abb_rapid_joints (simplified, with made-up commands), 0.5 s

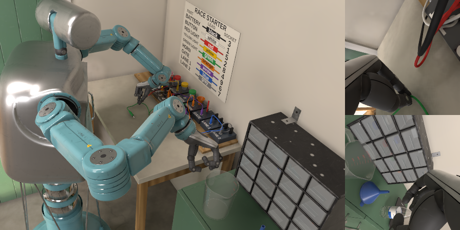R joints 126 68 -111 126 56 -85 43, 477 -370 296, 4 -50 -87, 100 9 0, 12, tips 17 28 107, 17 66 108, 7 43 74. L joints 90 49 -121 74 95 -96 144, 387 432 25, -30 -22 -93, 60 -80 0, 0, tips 13 -42 124, 17 -50 125, 7 -45 63. Torso joints 314. Base. Camera 174 -1029 994, 22 79 -58, 98 -20 9
T_ROB_R: MoveAbsJ [126.0,68.3,-110.7,126.4,56.2,-85.4,42.8], v10, fine, tool0;
T_ROB_R: g_MoveTo 12.0;
T_ROB_R: Set_thumb [17.2,27.8,106.6];
T_ROB_R: Set_index [17.3,66.5,107.8];
T_ROB_R: Set_middle [6.6,43.1,73.7];
T_ROB_L: MoveAbsJ [90.2,48.5,-121.4,73.6,94.9,-96.2,144.3], v10, fine, tool0;
T_ROB_L: g_MoveTo 0.0;
T_ROB_L: Set_thumb [13.1,-41.8,124.2];
T_ROB_L: Set_index [17.2,-50.1,125.3];
T_ROB_L: Set_middle [6.7,-44.8,62.8];
Set_torso [314.4];
Set_base [0.0,0.0,0.0];

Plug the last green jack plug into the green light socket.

T_ROB_R: Set_thumb [17.1,27.7,106.6];
T_ROB_R: Set_index [17.1,67.1,108.1];
T_ROB_R: Set_middle [6.6,43.1,73.8];
T_ROB_L: MoveAbsJ [90.4,46.4,-121.3,72.5,93.0,-96.1,143.1], v30, fine, tool0;
T_ROB_L: g_MoveTo 0.3;
T_ROB_L: Set_thumb [17.1,-61.3,116.4];
T_ROB_L: Set_index [20.4,-30.8,116.5];
T_ROB_L: Set_middle [6.2,-44.5,63.4];
